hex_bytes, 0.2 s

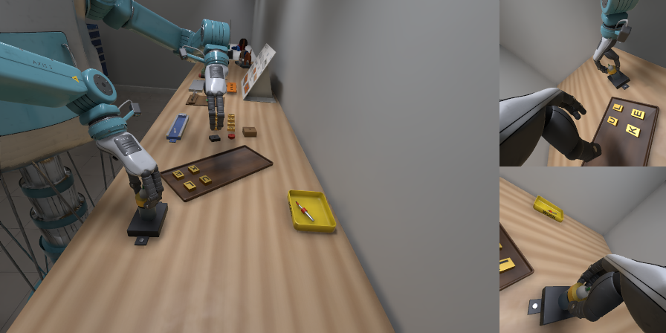R -190 347 400, 0 100 0, 81 0 -59, 31, tips 16 23 124, 21 70 125, 4 69 125. L -76 253 624, 0 100 0, -25 0 97, 59, tips 15 -10 124, 21 -84 126, 4 -84 125. Base. Camera 423, 5 53 84, 100 -9 0

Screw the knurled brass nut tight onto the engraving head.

8007FC8008067F991DD1D7D37598257FD85E81F7F983180C800800800800800800611800800800800800800800800800800800800
